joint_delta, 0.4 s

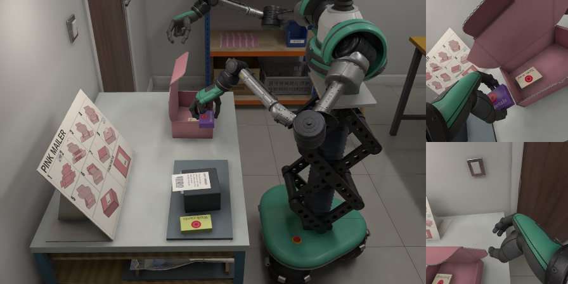R joints 55 50 -35 94 66 -61 58, 621 -214 263, 16 65 -74, 96 -28 -3, 33, tips 15 23 124, 24 71 125, 7 71 125, -10 40 66, -22 39 60. L joints 44 44 -46 117 32 -85 51, 498 153 122, 0 0 -100, -100 1 0, 49, tips 15 -14 124, 24 -78 125, 7 -78 125, -10 -42 56, -22 -42 51. Torso joints 306. Base. Camera 480 1403 901, 0 -81 -58, -100 0 0

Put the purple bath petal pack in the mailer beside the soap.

R500500500500501500500499t500501500i500500500m500500500r500500499l500500500 L570335418408427447542485t501482497i499510498m500509498r500501500l500500500 B500500500
